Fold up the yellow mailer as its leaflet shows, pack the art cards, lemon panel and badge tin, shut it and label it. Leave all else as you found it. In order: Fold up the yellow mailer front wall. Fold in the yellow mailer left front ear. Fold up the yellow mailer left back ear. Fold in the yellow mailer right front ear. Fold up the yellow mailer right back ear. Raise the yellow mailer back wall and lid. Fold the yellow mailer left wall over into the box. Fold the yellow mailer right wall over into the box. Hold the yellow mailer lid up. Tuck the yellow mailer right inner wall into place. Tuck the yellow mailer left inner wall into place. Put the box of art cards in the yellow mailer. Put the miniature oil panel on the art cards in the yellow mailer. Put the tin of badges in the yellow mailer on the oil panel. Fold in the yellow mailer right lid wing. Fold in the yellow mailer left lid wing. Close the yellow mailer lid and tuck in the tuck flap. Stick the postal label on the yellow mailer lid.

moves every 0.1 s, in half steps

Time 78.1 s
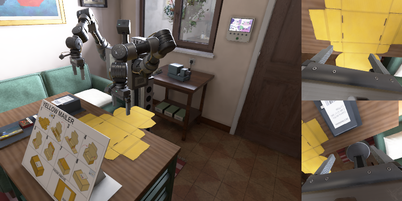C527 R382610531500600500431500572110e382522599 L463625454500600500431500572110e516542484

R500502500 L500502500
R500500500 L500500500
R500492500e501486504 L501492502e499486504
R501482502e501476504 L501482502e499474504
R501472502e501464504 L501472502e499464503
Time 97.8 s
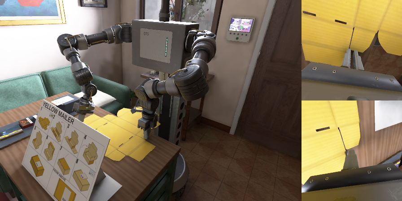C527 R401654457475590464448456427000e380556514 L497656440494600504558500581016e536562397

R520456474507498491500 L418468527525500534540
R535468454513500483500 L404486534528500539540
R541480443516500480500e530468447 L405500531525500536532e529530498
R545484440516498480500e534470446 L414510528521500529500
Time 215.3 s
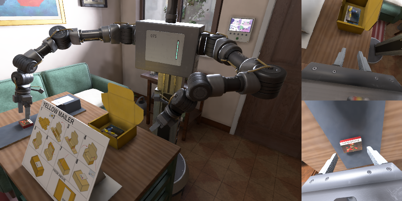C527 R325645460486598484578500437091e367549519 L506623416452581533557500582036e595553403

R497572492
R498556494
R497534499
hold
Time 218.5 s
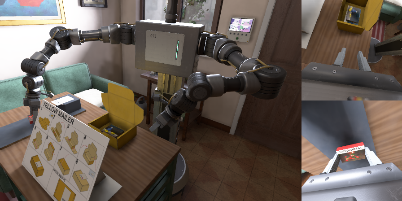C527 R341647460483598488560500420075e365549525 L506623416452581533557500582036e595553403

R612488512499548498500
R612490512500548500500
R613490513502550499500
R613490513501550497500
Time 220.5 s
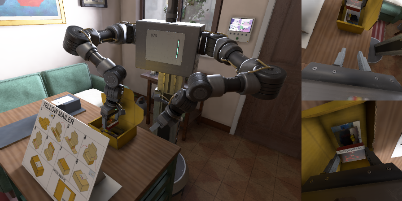C527 R449645447483598513443501418075e411541463 L507624416452581533557500582036e595553403

R503546503
R498528505e544528480
R495514504
R495510504498500501509
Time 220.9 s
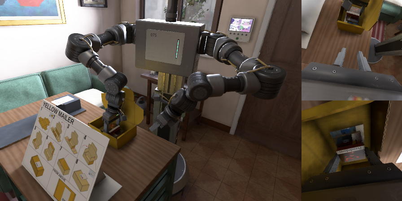C527 R450651447483598513443501418075e412548462 L506623416452581533557500582036e595553403

hold
hold
hold
hold
hold
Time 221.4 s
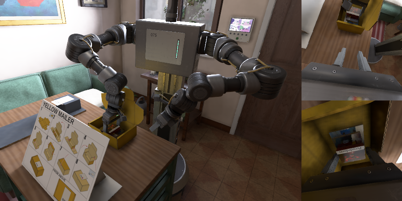C527 R450652447483598512443500418084e412548462 L506623416452581533557500582036e595553403

hold
hold
R496500506
R494498508
hold
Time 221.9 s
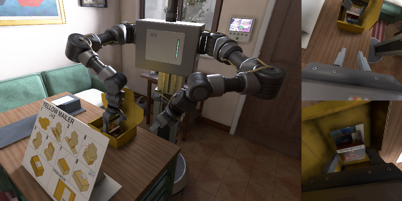C527 R450651447483598512443500418084e412548463 L506623416452581533557500582036e595553403

hold
hold
R497500503 L498498505
R497490503e546488475 L498488505e530490506
R497476503e546472475 L498474505e530476506
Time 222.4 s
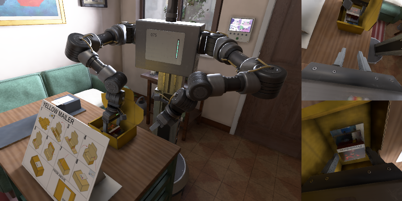C527 R450650447483598512443500418084e411547463 L506622416452581533556500583036e595552403

R495460504e546458475 L498460505e530464506
R495452504e545452476 L498452505e530458506
R495458504e546456475 L496456506e528460507
R497462503e548458475 L496460506e528460507
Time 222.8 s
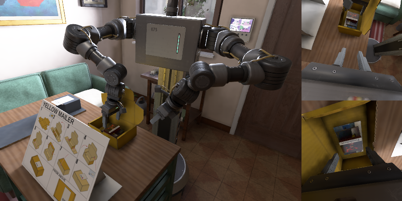C527 R450640447483598512443500418084e411537463 L506612416452581533557500582036e596543403

R496460501e548458475 L497460503e530458506
R496466501e548464475 L497466503e530466506
R495472504e548468475 L498470505e530472506
R495474504e550470474 L498474505e530472508
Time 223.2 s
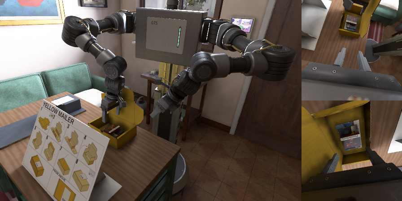C527 R450632447483598512443500418084e411529463 L506605416452581533557500583036e595535403

R495466504e550462474 L498466505e530464508
R495462504e550458474 L496460506e530460506
R495470504e550464474 L496466506e530466506
R495482504e552476473 L496480506e530476508
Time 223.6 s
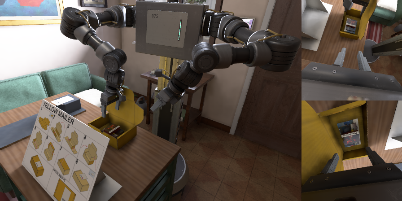C527 R450625447483598512443500418084e411521463 L506597416452581533557500582036e595527403

hold
hold
hold
hold
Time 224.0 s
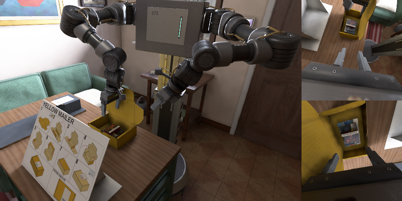C527 R450624447483598512443500418084e411520463 L506596416452581533556500583036e595526403

hold
R460518520486500479480 L485502524509500514494
R423534535470500457500 L475504543521500531500
R401544545465500449500 L465506552526500538500
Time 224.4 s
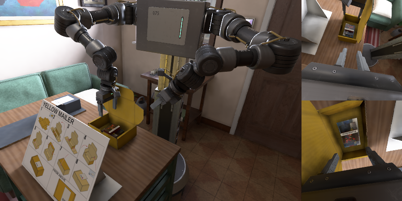C527 R444627450497600503443501418084e394523476 L505596419443573539556500583030e599531404

R400544546464500447500e373540659 L462504554524500538500
R406542541462500446500e408540660 L465504552524500538500
R420540532464500451500 L472506548527500539500
R453544517474500469500 L474506547527500539500
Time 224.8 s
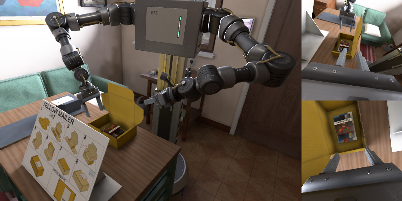C527 R425635459533592478443501418071e369532517 L497596430427546550556501583030e605546410

R487548500 L470506549526500538500
R502542493 L464506549526500538500
R499532496 L458506551525500534500
R497526503 L452504557521500529500
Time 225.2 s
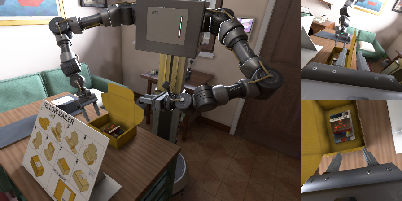C527 R424643458538589474443500418064e369538520 L491597439418515556556500583030e604562418

R496522506499500498500 L452500557515500524500
L468502541510500516500
hold
hold
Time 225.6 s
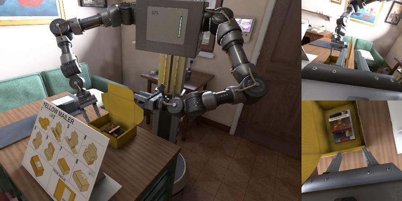C527 R424644458539588473443500418064e370539520 L485597447417500556556501583030e599571423

R498514505
hold
hold
L493500505
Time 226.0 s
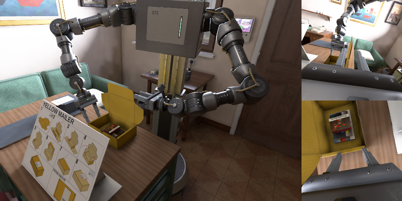C527 R424644458539588473443500418064e370539520 L485597446417500556556501583030e599571423

L491502505
L491502505
hold
hold
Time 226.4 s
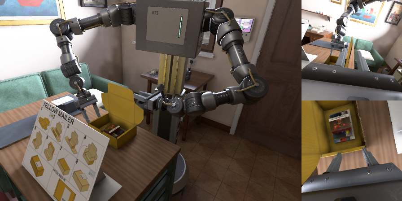C527 R424644458539588473443500418064e370539520 L484597447417500556556501583030e598571423

L485502512498502501494
L472502518498502501486
L464504523e495494493
L466504523500500500482
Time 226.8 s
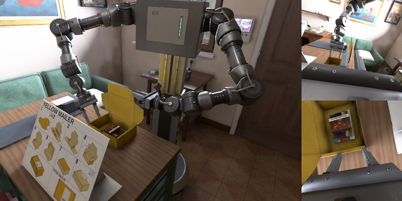C527 R424644458539588473443500418064e370539520 L480597450418500557557502582016e594572422

L477504514
hold
hold
L493504505503500497500
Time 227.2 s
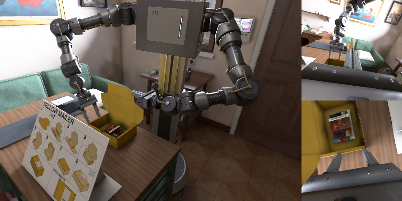C527 R424644458539588473443500418064e370539520 L478597451418499557557502582002e592573422

L486504496519500483500
L481506488542500468500
L478514480563500455500
L478520478575500448500
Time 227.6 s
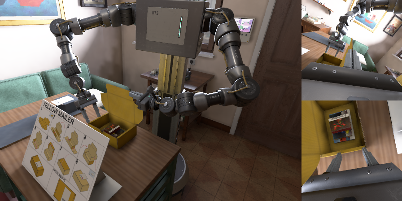C527 R424644458539588473443500418064e370539520 L476597447418500557554469578002e590574423

L476526481581500442500
L477532483586500438500
L481538488586500438500
L485544493588500437500e489508506
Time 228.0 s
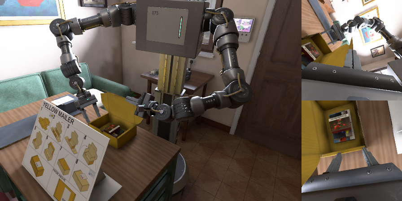C527 R424644458539588473444500417064e370539520 L472602442418499557529413541002e585579427

L489546500588502437500
L493548505586502438500
L498544513583502441500
L500540519579502442500
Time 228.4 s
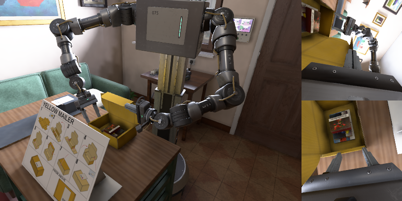C527 R424644458539588473444500417064e370539520 L472611441418500557487403480002e581584431

L504536522574502446500
L506530523568502453500
L507526525559502458500
L506518523548502466500
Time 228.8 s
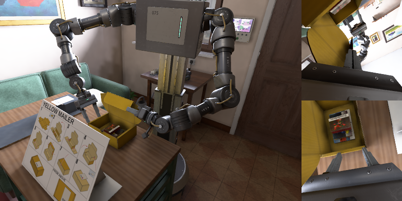C527 R424644458539588473444500417064e370539520 L473616443417500556460429442002e580589437

L503514520533502478500
L499506515514502491500
L491496503477502514500
L483484493445502536500
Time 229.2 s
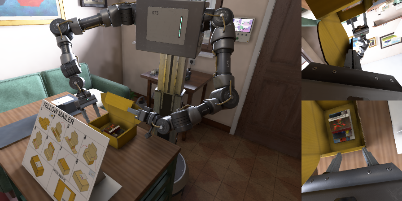C527 R424644458539588473444500417064e370539520 L474618445417500556455440434002e580590438

L481474490425502552500
L484470491418502556500
L488468496419502554500
L492472501430502548520
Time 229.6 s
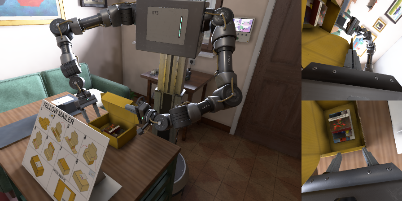C527 R424644458539588473444500417064e370539520 L471611441418500557486403480002e580585432

L493484505457502530500
hold
L494502508496500501500
hold
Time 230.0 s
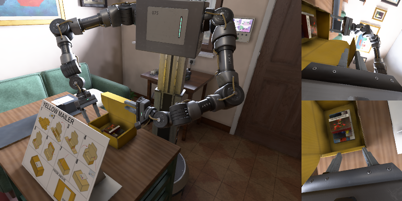C527 R424644458539588473444500417064e370539520 L471609441418500557499400499022e581583431

hold
L503504501
L521502488495502504500
L542502475484502508540
